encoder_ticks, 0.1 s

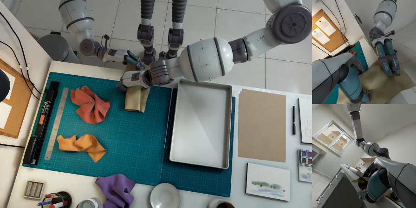R joints 10 41 -33 97 143 -45 -119, 437 -69 -4, 24 77 -59, 18 57 80, 36, tips 22 31 153, 29 86 155, 6 88 154. L joints 80 33 -100 100 77 -35 -21, 549 -65 25, 1 -2 -100, -7 100 -2, 68, tips 21 -14 153, 30 -102 154, 6 -103 154. Torso joints 528. Base. Camera 924 79 1038, -29 -3 -96, -14 99 1
2161,2511,1670,3155,3679,1538,689,36,22,31,153,29,86,155,6,88,154,2956,2423,912,3186,2919,1652,1804,68,21,-14,153,30,-102,154,6,-103,154,528,0,0,2048

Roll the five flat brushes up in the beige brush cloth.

2162,2515,1670,3166,3661,1551,709,33,22,33,153,29,84,155,6,86,154,2955,2423,912,3185,2919,1652,1803,69,21,-14,153,30,-102,154,6,-102,154,528,0,0,2048
